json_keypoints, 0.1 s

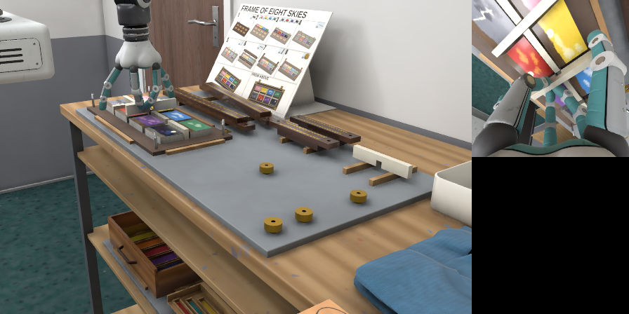R 439 238 69, 2 1 -100, -3 -100 -1, 8, tips 0 -12 146, 89 -29 145, 7 10 146, -7 10 146, -88 -29 145. Base. Camera -13 -855 369, 51 78 -36, 83 -55 0
{"arm": {"points": [436.2, 237.4, 188.9, 439.4, 252.4, 69.0, 438.7, 224.3, 68.8], "thumb": [0.0, -12.0, 146.1], "index": [89.3, -29.1, 145.0], "middle": [6.9, 9.7, 146.1], "ring": [-7.1, 10.1, 145.9], "little": [-88.5, -28.9, 145.0]}, "base": [0.0, 0.0, 0.000]}

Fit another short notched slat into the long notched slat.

{"arm": {"points": [436.2, 237.2, 182.7, 439.7, 248.1, 62.9, 439.2, 228.1, 62.7], "thumb": [0.0, 0.3, 138.7], "index": [89.4, -29.2, 144.9], "middle": [2.2, -0.6, 140.1], "ring": [-3.0, 1.2, 140.8], "little": [-89.1, -29.1, 144.9]}}
